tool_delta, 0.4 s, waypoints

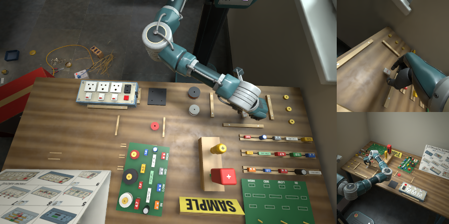R 327 608 213, 0 100 0, 100 0 7, 16, tips 15 25 124, 15 68 125, 6 44 75, -10 40 66, -22 39 60. Base. Camera 667, 0 95 33, 100 -1 0

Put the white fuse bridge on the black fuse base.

R497518518500499500501t500500500i500500501m500500500r500500500l500500500 B500500500
